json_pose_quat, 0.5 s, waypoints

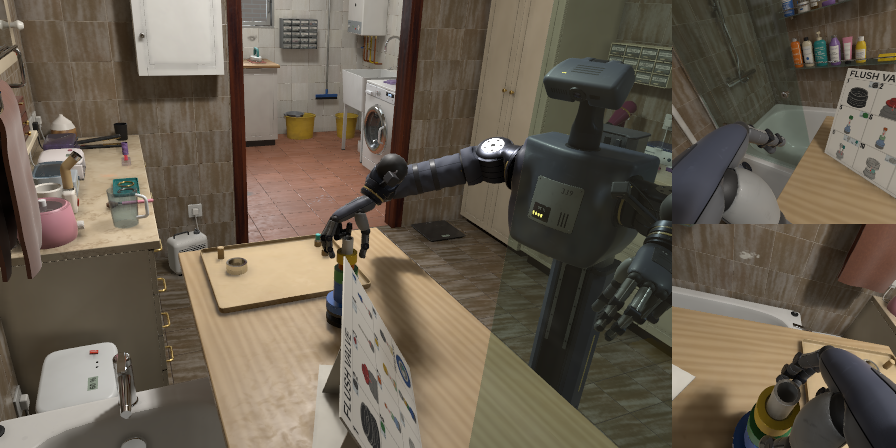R 595 -212 179, 19 30 -94, 84 -54 0, 55, tips 15 12 125, 24 82 126, 6 82 125, -10 40 63, -22 40 56. L 529 341 291, 41 -26 -88, -83 -51 -23, 96, tips 15 13 123, 24 -105 124, 6 -106 125, -10 -40 66, -21 -39 59. Base. Camera 1275 635 727, -55 -73 -40, -81 59 4
{"right": {"position": [0.595, -0.212, 0.179], "rotation": [0.086, -0.865, -0.470, -0.157], "gripper": 0.055, "thumb": [0.015, 0.012, 0.125], "index": [0.024, 0.082, 0.126], "middle": [0.006, 0.082, 0.125], "ring": [-0.010, 0.040, 0.063], "little": [-0.022, 0.040, 0.056]}, "left": {"position": [0.529, 0.341, 0.291], "rotation": [0.008, 0.832, -0.495, 0.249], "gripper": 0.096, "thumb": [0.015, 0.013, 0.123], "index": [0.024, -0.105, 0.124], "middle": [0.006, -0.106, 0.125], "ring": [-0.010, -0.040, 0.066], "little": [-0.021, -0.039, 0.059]}, "base": [0.000, 0.000, 0.000]}

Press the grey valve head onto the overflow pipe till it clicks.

{"right": {"position": [0.593, -0.215, 0.240], "gripper": 0.061, "thumb": [0.015, 0.009, 0.125], "index": [0.023, 0.085, 0.126], "middle": [0.006, 0.085, 0.125], "ring": [-0.010, 0.040, 0.065], "little": [-0.021, 0.040, 0.059]}, "left": {"index": [0.024, -0.105, 0.125], "ring": [-0.010, -0.041, 0.065]}}
